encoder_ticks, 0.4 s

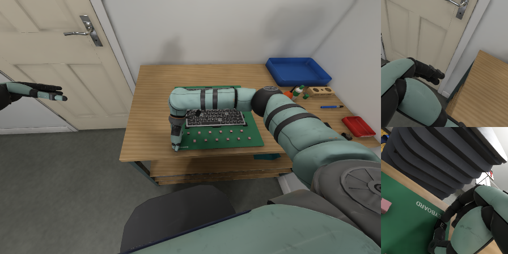R joints 70 35 -75 90 136 -94 -64, 371 -45 828, 0 0 -100, -89 45 0, 5, tips 15 26 90, 15 50 91, 5 36 61. L joints 34 94 -15 131 92 -60 134, 465 241 1102, 27 -78 -57, -79 -52 33, 81, tips 13 10 103, 18 -89 104, 3 -89 105. Torso joints 247. Camera 128 -18 1358, 51 -16 -84, -26 -97 3
2839,2450,1198,3071,3596,981,1323,5,15,26,90,15,50,91,5,36,61,2435,3121,1881,3543,3090,1370,3578,81,13,10,103,18,-89,104,3,-89,105,247

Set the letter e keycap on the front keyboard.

2852,2458,1201,3086,3609,976,1336,0,15,29,88,16,46,90,5,36,57,2435,3122,1881,3543,3090,1370,3578,81,13,10,103,18,-89,104,3,-89,105,247
